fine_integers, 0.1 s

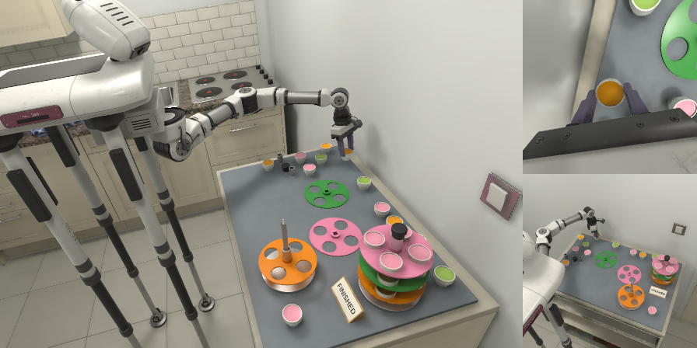R 896 20 85, 10 -16 -98, -86 -51 0, 49. Base. Camera 372 -1018 808, 12 81 -58, 97 -23 -11
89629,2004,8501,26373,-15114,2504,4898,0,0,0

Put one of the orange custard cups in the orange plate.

87357,190,12095,26505,-14904,2525,3933,-18,0,0
